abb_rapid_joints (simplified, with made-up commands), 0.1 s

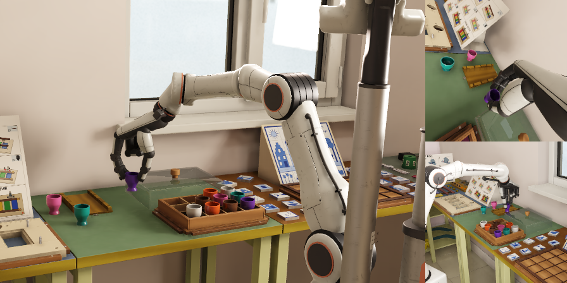R joints 11 24 77 11 55 -58, 768 -50 879, 3 1 -100, 94 33 3, 31, tips 21 38 177, 34 90 178, 9 89 178, -14 57 91, -30 56 82. Torso joints 281. Base. Camera -564 1143 1382, 64 -74 -22, -75 -66 4
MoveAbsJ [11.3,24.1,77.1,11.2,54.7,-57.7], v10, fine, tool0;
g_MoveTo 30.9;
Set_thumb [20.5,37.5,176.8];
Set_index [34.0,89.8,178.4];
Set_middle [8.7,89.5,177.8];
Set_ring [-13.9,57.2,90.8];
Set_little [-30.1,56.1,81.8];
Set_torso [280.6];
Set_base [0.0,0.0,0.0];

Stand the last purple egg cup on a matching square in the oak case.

MoveAbsJ [13.1,17.3,83.4,12.2,57.1,-61.9], v300, fine, tool0;
g_MoveTo 15.7;
Set_thumb [22.5,49.5,173.8];
Set_index [33.0,83.4,176.5];
Set_middle [8.7,85.2,176.0];
Set_ring [-13.9,57.2,86.8];
Set_little [-29.1,57.1,77.8];
Set_base [0.1,0.2,0.0];
